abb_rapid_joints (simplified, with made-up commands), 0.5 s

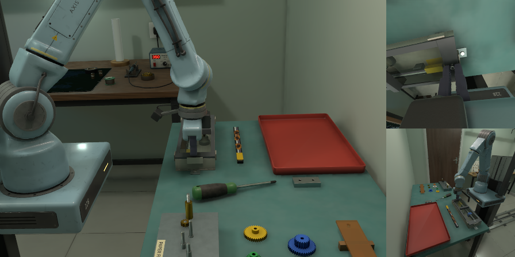R joints -37 33 -24 130 26 28 -23, 420 112 55, -2 0 -100, 2 -100 0, 8. Torso joints 449. Base. Camera 481 -853 498, -6 93 -37, 100 4 -5
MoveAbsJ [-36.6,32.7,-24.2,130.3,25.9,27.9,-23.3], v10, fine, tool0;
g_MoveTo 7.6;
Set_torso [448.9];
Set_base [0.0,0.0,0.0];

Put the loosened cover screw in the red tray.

MoveAbsJ [-21.3,30.0,-5.5,130.8,2.2,22.7,-66.7], v150, fine, tool0;
g_MoveTo 0.0;
Set_base [0.1,0.0,0.0];
